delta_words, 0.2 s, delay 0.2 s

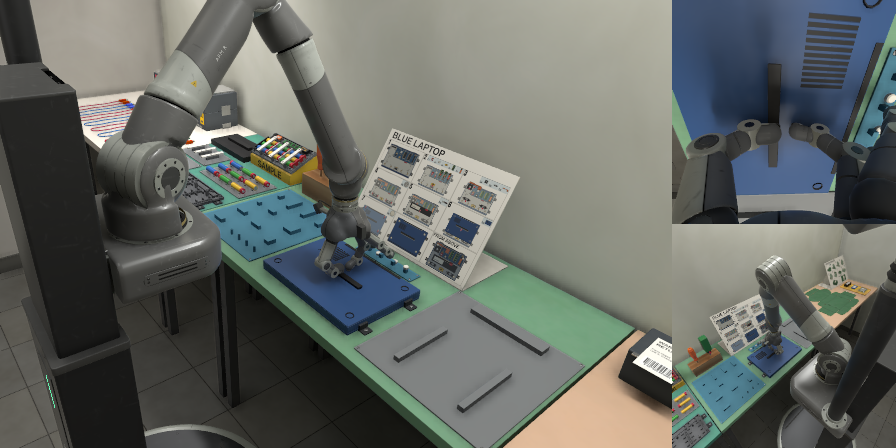R 55 709 1089, 4 100 3, 76 -5 64, 8, tips 0 -15 153, 30 125 157, 0 16 160, -30 124 157. Base. Camera 737, 2 47 88, 100 -5 0

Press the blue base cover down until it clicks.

R right 3 down 19 away 4 tipaway 1 tipright 1 open 14t500486517i500500500m500500500r500501500 B500500500
